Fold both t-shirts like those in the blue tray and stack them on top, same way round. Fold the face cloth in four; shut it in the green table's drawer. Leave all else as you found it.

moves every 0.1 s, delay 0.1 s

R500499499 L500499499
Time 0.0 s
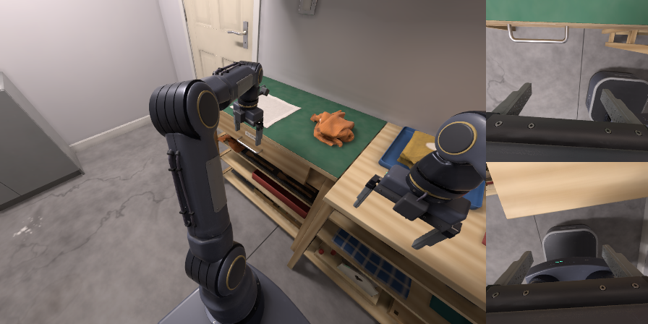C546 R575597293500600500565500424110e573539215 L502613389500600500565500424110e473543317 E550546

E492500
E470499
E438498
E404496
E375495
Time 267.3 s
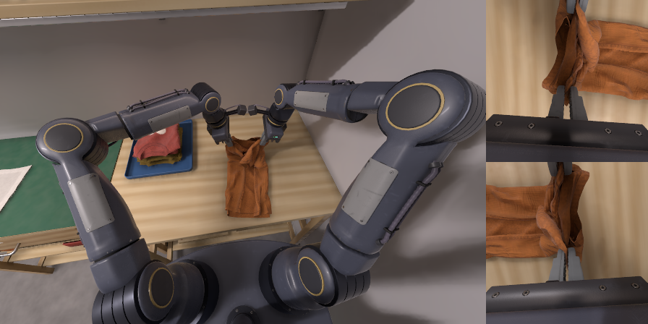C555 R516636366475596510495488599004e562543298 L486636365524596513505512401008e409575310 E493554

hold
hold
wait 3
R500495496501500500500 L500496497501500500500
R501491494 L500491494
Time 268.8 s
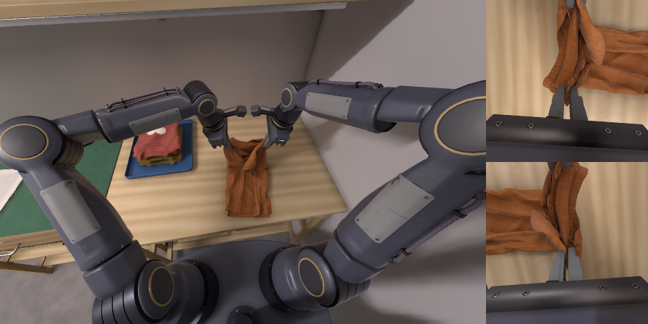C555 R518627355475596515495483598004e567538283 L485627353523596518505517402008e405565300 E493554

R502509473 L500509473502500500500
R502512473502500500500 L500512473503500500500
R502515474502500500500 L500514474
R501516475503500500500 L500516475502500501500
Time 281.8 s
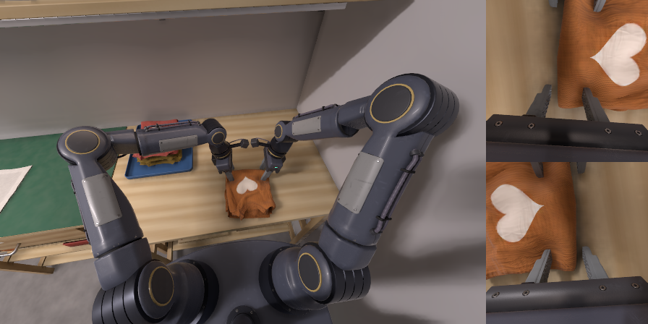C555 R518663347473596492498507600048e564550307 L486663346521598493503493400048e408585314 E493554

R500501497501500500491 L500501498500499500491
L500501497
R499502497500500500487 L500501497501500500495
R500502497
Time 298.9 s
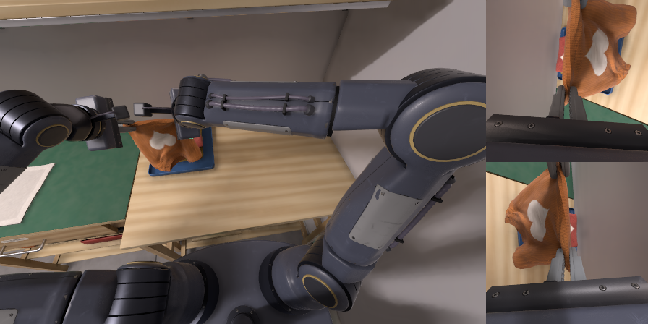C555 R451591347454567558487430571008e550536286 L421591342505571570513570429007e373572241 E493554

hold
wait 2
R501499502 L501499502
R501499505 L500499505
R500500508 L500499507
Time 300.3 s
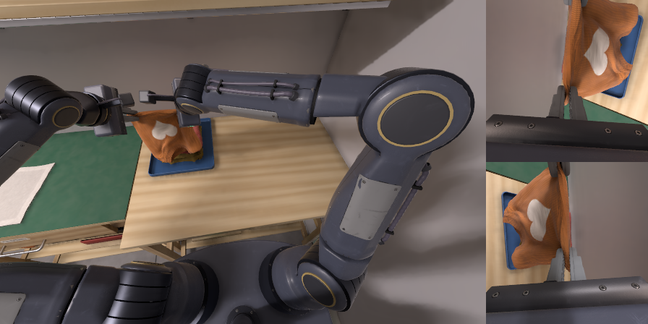C555 R450592360454568558487431571008e547538292 L418592354505571570513569429007e374570248 E493554

R499507514500500500500 L498507513
R499513512499500500500 L498512512
R499517511 L499517511499500500500
R499518511498500500500 L499518511498500499500
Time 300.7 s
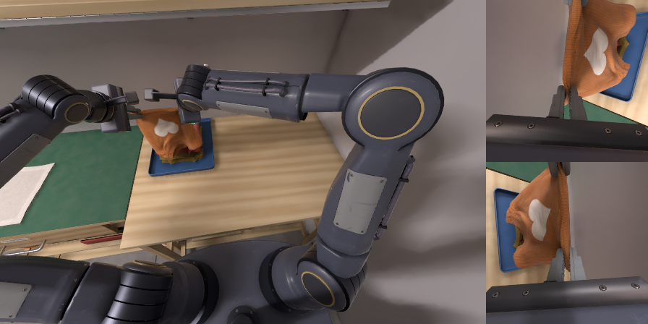C555 R449596365455568557487431572008e545540297 L417596360505571570513569429007e375570253 E493554

R499517512498500500500 L499517512497500499500
R499515514497500500500 L498515514497500500500
R499514516496499500500 L498514515497500500500e500507520
R498512516496499500500 L498512516497500499500e500509521
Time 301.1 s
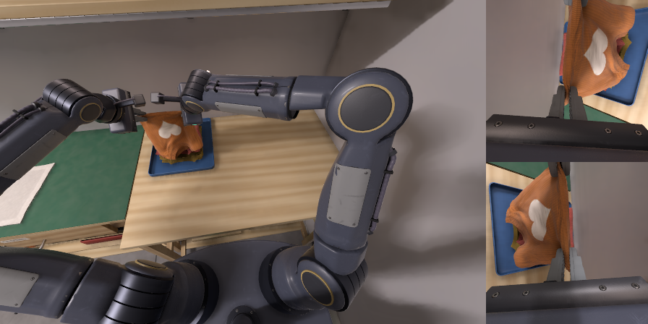C555 R448603371455571555487434574008e542544302 L416603365506574567513566426007e374572258 E493554

R498512516496499500500 L498512515496500499500e500509521
R498512515496499501500 L498512515495500500500
R499513515497499501500 L498513515495500500500
R499513515497499501500 L498513515495500499500
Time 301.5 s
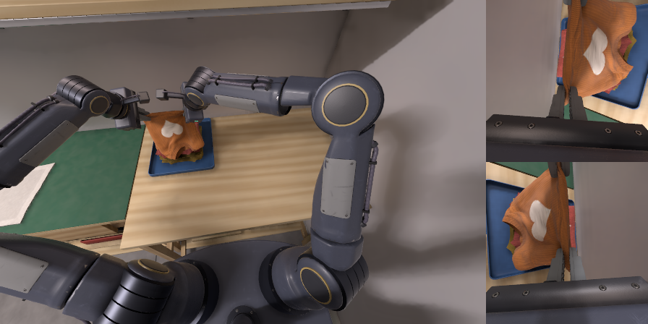C555 R446609378454574549486439578008e540549309 L415609372506578562514561422007e374575266 E493554

R498512514497499501500 L498513514496499499500
R499507509 L499508509497499500500
R501502502499500500500
L501498498500500500500
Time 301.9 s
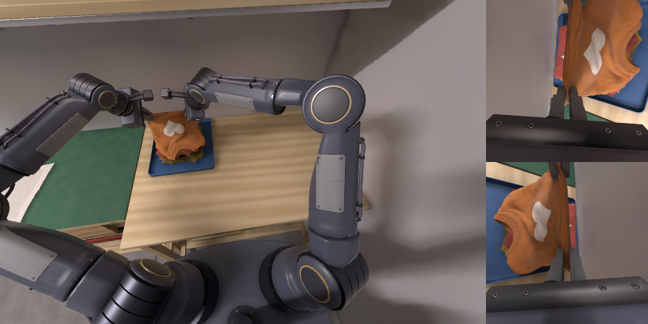C555 R445613383453575546485442580008e539554314 L414614377507582557515556418007e376577273 E493554

R501499498 L501498498
hold
hold
hold
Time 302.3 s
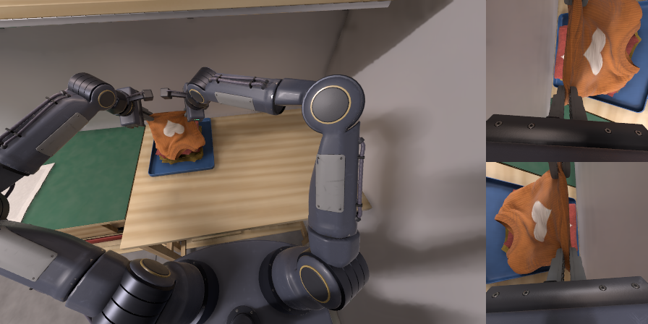C555 R445613383453575546485442580008e539554315 L414613377507582557515556419007e376577274 E493554

hold
R500504506498500500500 L500504505498500500500
R499510512497500500500 L499510512496500499500
R499515516496499501500 L498515516495500499500
R498514515496499501500 L498514515495500499500
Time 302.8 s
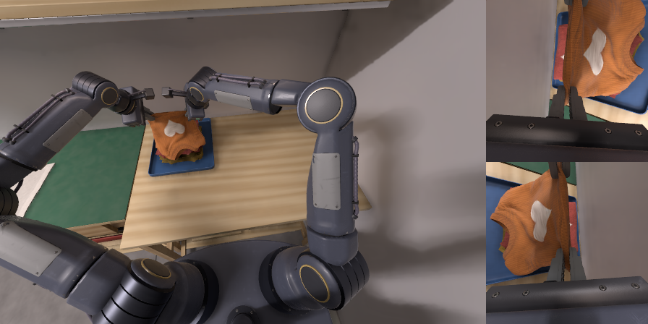C555 R445616386453577544485444582008e537556317 L414616380508584554515553416007e376579277 E493554

R499513514496499501500 L498513514495500500500e506513522
R498513513496499501500 L498513514495500500500
R499513514496499501500 L498514514495500499500
R499514514496499500500 L498513514495500499500
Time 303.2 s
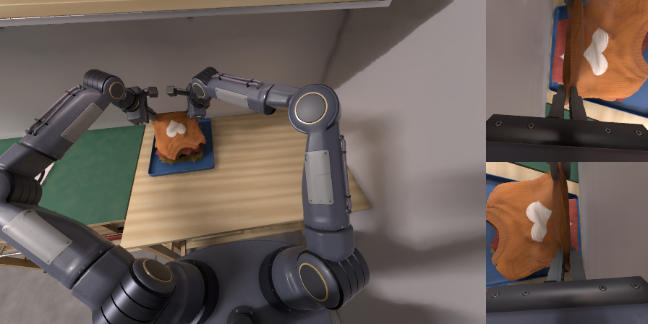C555 R444622392451579538485449585008e536564323 L412622386509587548516546413007e379583285 E493554

R499514515496499500500 L498514514495500499500
R499514514496500501500 L498514513495499500500
R499514514496500501500 L498514514495499500500
R498513513496500501500 L499513513495500499500
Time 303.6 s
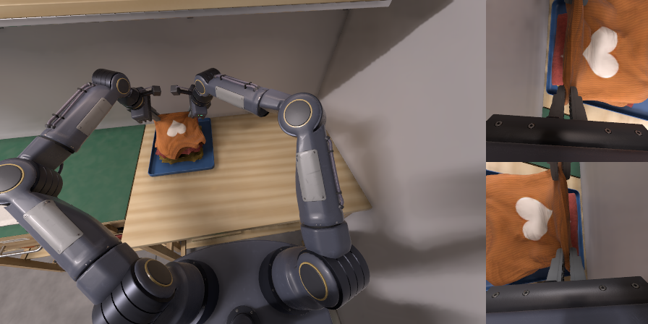C555 R443628398451580533484454588008e532572328 L411628392510591541517539410007e382587293 E493554

R499513512496499500500 L498512512495500499500
R499512511497499500500 L498511510495500500500
R499510509497500501500 L499510510496500500500
R499508508498500501500 L499508508497500500500
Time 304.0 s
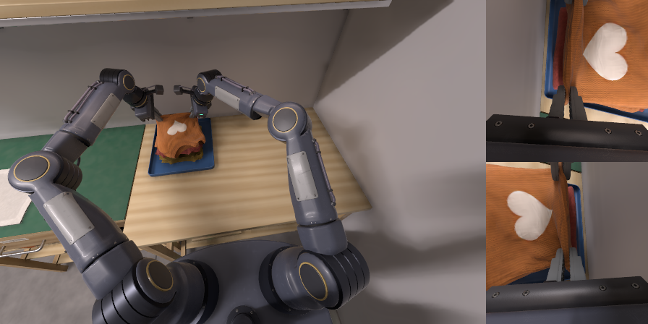C555 R442634404450582528483459590008e528581332 L410634398511593534517532407007e387591301 E493554

R500507507498500500500 L499507507498500500500
R500506506498500500500 L500506505498500500500
R501505504 L500505504498500500500
R501503502 L500503503
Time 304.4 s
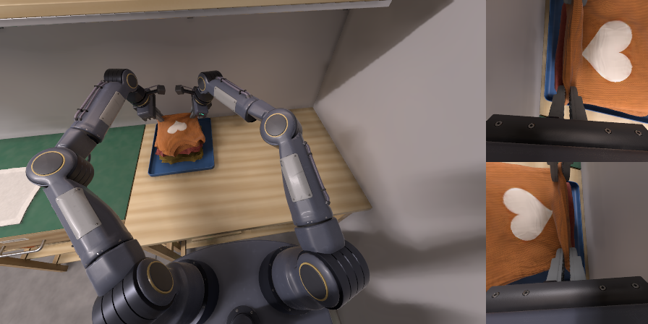C555 R441637407450583525484462591008e523587333 L410637401512594531517529406007e391593305 E493554

L500501501499499500500
R501499499
hold
hold
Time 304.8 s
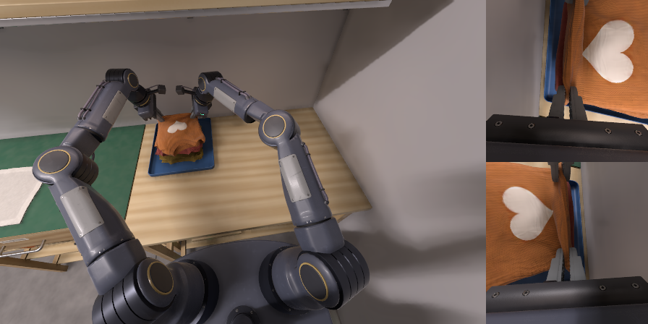C555 R441638407450583525484462591008e522588333 L409638401512595530518527405007e393594307 E493554

hold
L501499501
R501499499499500500508 L501499503500501500509
L501499503
R501499500500499501513 L500499502500500500514
R501498501501499501500 L500498502501500501500
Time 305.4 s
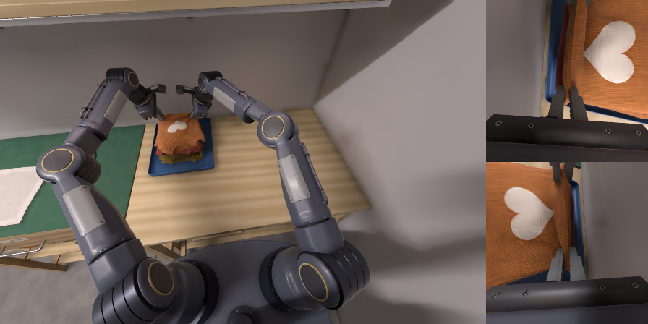C555 R441638408450583525484463591008e522589333 L409638403513595530517527405015e394594308 E493554

R501498503503500501521 L501497503502500501508
R500497504504500500500 L500496504503500501500
R500495506505500501508 L499495505503500500508
R500495507505500501500 L499495506504500500500
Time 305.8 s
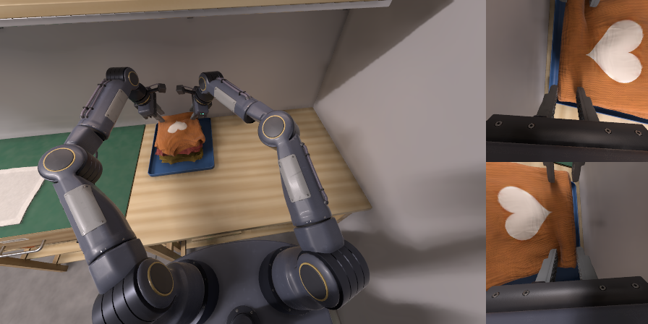C555 R441637409449582527483460590029e522589333 L409637404512594532517529406029e394594308 E493554

R500495508505500501509 L500495506504500501508
R500495508506500501500 L500495506504500501500
R500495507506500501504 L500494506503500501505e503504502
R501496506505500501500 L500495505503500501500
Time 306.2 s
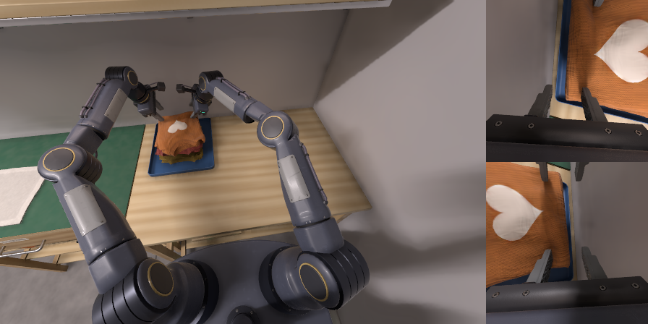C555 R440636413448579533484453587046e522589333 L408636407511592536517534408045e395594308 E493554

R501496504503500501500 L500496503
R502493501503500501500 L499493500502500500500
R504487500 L498487498503499500500
R506482499503500501500 L497482497504499501500
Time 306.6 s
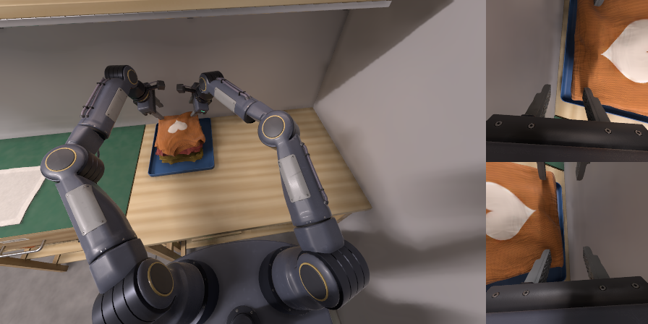C555 R440634415447576537484448584050e523588333 L408634409511591539516537409050e395595309 E493554

R506480498504500501500 L496480497504500501500
R507480498504500500500 L496479497503500501500
R507479499504501500500 L495479497503500500500
R506481499503500501500 L497481497503500500500
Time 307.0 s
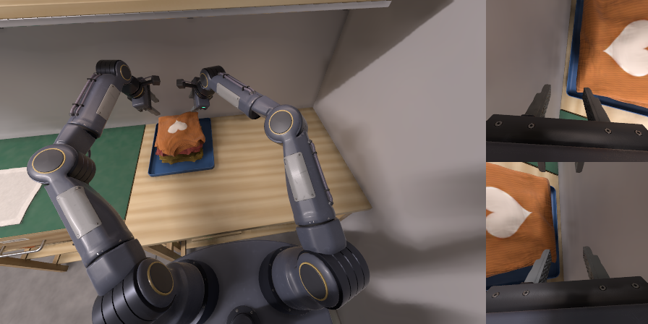C555 R442627415446574541485444581050e526583332 L406627408509589544516542411050e393591306 E493554

R505485499502500501500 L497485497503500501500
R504491499 L500491498
hold
L501499499
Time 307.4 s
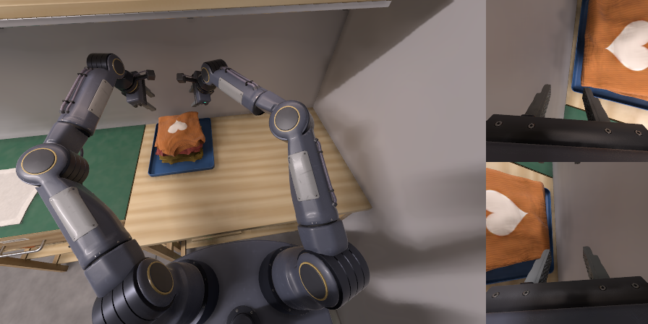C555 R444621415446572543485441580050e528579331 L404621407509588547516545412050e392588304 E493554

hold
hold
R503498497500502500500 L502498498499499499500
R505497495499503501500 L502498497498498497500
R506496493498505501500 L502497495497497496500
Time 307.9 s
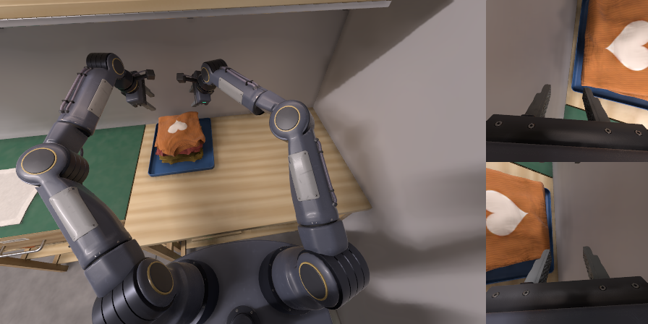C555 R444621415446572544486442580050e529579331 L404621407509588546517545412050e392588304 E493554

R508498492496507501497 L502497493495496496497
R510497489495509501500 L503496492494495495500
R513497488495511501500 L504496491493494493500
R515496485494513501500e509484492 L505496489491492492500
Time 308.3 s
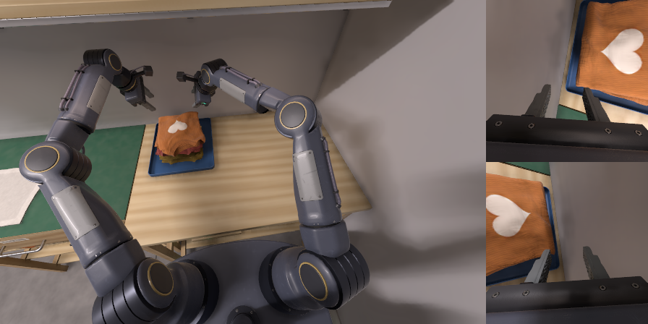C555 R447620412450574545495445584050e531574329 L405620405512590541524538411050e394587305 E493554

R517496483493514502496e510482490 L506495488490491491495
R520497482492515502500e510480488 L506495487490491491500
R521497481492515502500e508480486 L506495486490491490500
R522498480492516501500e508481486 L506496485489491490500
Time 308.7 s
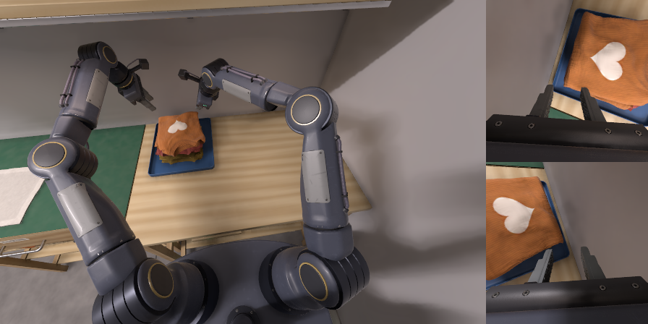C555 R453619406457577547513453588043e536565324 L407618401519593531539522410042e397587307 E493554

R523498480492516501496e508482485 L507496485489491490496
R523498480492516502500 L508496486489491490500
R524499479492516502497 L508497485489491490497
R525499478492516502500 L509498485489491490500
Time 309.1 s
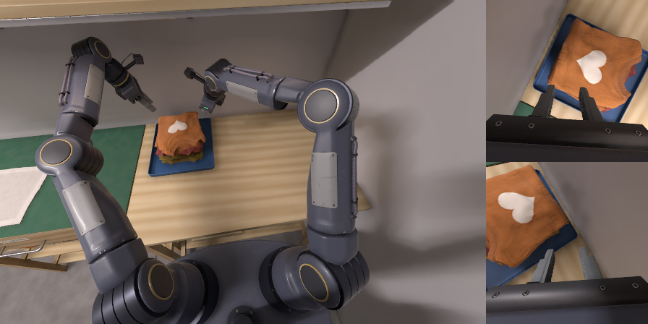C555 R462618398466581547534464587039e539557317 L409617396530593520552502415038e400587310 E493554

R525499477492515501500 L508498485490490491500
R526499477492516501500 L508498485491489492500
R526501477492516501500 L507498485493488495500e484506489
R527501476492516501500 L507499486496486499500
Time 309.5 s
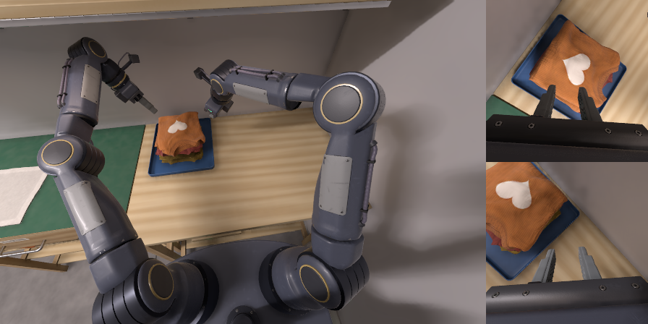C555 R472618389474586545554474580036e543550310 L412616390540591512563483424035e399588309 E493554

R527501476492515501497 L506499487499484503500
R528501475492515501500 L506499487500483504500
R530502475491516500500 L506499487501483504500
R531503474491516500500 L507500487501483504500
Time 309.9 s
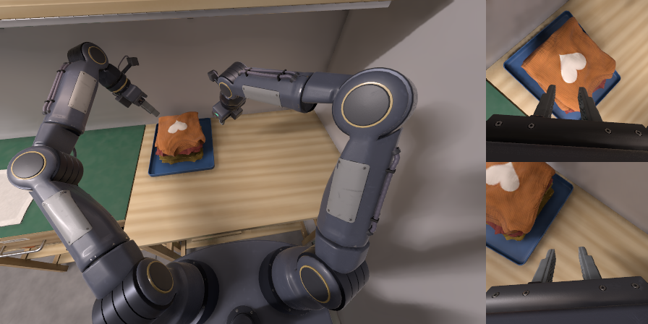C555 R483619380482590540571484568036e548545303 L414616385535592517578482440035e389587300 E493554

R532504474491516500500 L507500486500484504500
R534505473491515500500 L508501485500483504500
R535505473491515500500 L508501485500483504497
R535506472491516500500 L509501485500483504500e497487486
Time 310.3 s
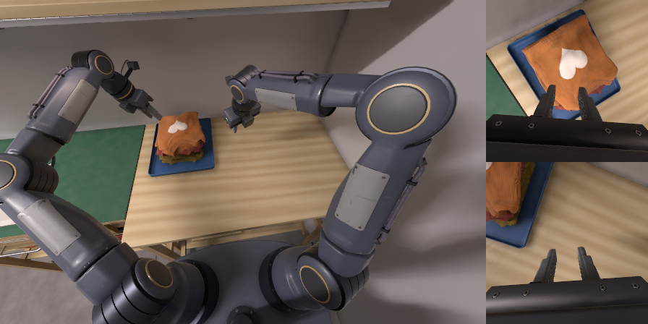C555 R496621369490594531585491552033e553541296 L417617380524594525591487461035e384581292 E493554

R535506471491516500500 L509501485500483505500e499488488
R535506472492515500500 L508501485500484505500
R535506473492515500500 L508501485500484504500
R531506475492513500500 L508501486500486503500
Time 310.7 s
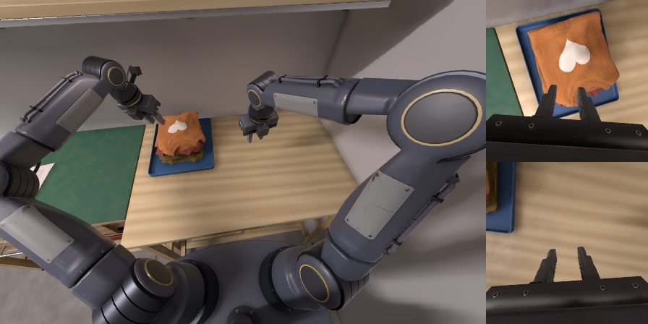C555 R510624358496598522594497533033e559538289 L420618374511595529598493484032e383575286 E493554

R528506478493512500500 L508501487500488503500
R524505481494510500500 L507501489500490503500
R521504484496508500500 L505501491500491503500
R516503487497506500500 L504500493500493502500
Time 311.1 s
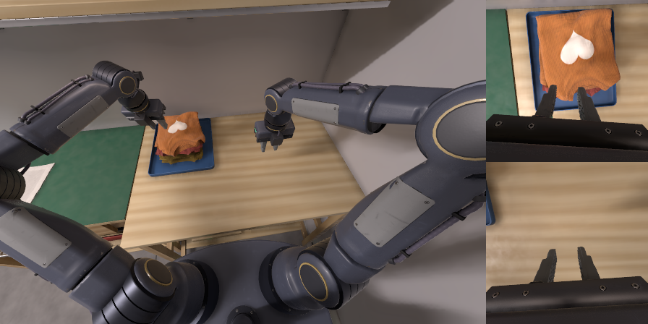C555 R521626349498599513599500516033e564537283 L423619369501595531600498502032e385570282 E493554

R511502490497504500500 L503500494500495501500
R506501494498502500500
hold
hold
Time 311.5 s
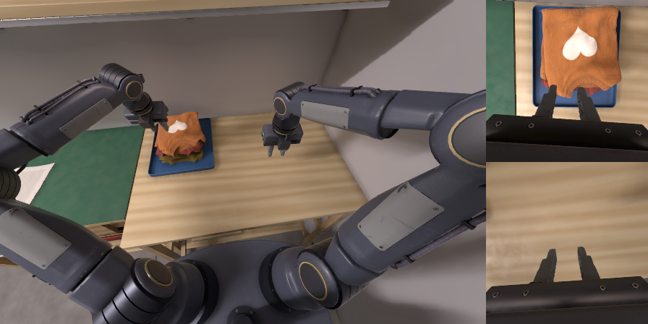C555 R526627345499600509599500510033e566536280 L424619367497595531600500510032e386567282 E493554

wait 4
R499499500
hold
hold
hold
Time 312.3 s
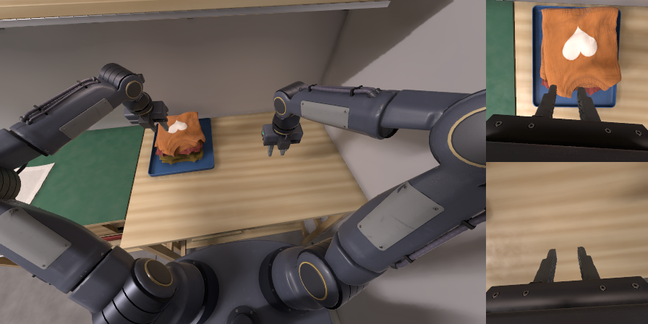C555 R526627346499600509600500510033e566536280 L424619367497595531600500509032e386567282 E493554

B496501500
B485505500
B470510500
B456514500
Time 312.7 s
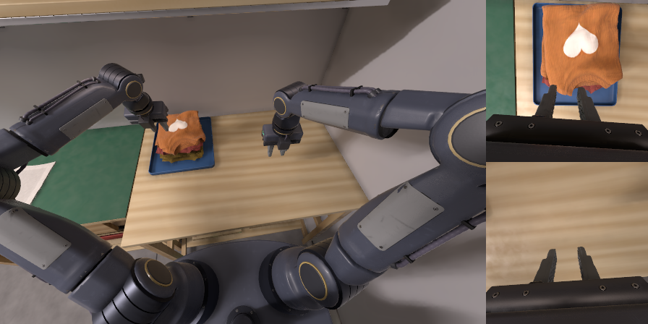C555 R526628345499600508600500510033e566536280 L424619366497595530600500509032e386567282 E493554

R500498496 B449516500
L500500499 B447516500
B453514500
B463511500
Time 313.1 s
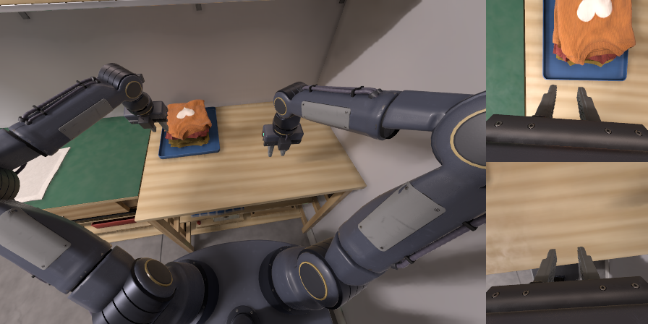C555 R526627345499600509599500510033e567536283 L424619367497595531600500509032e386567284 E493554

B477507500
B491504500
B499507500
L501500501 B501513500
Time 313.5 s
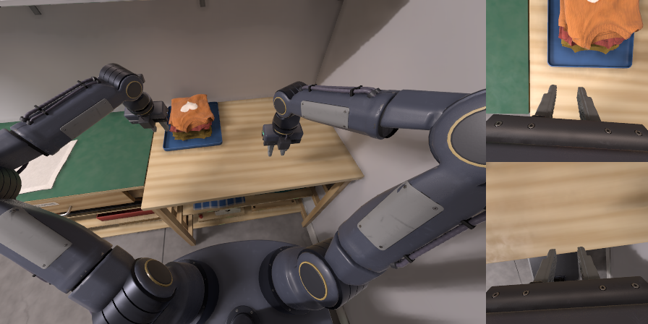C555 R526627346499600509600500510033e566536281 L424619368497595531600500509032e386568282 E493554

B501521500
B501529500
B501536500
B501542500
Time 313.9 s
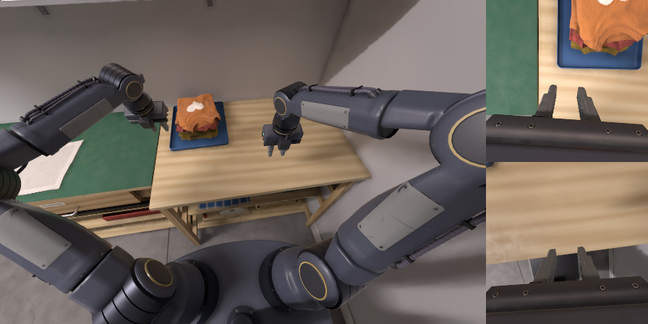C555 R526627346499600509600500510033e567536280 L424619367497595531600500509032e387567282 E493554

B501549500
B501554499
B501559499
B501565500
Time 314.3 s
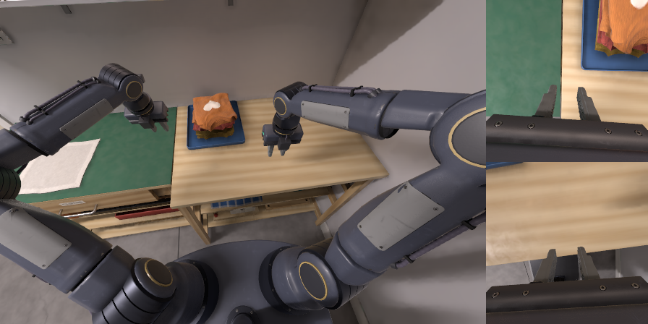C555 R526627345499600509600500510033e568536281 L424619367497595531600500509032e389567282 E493554

B501569500
B502573500
B502574500
B502575500
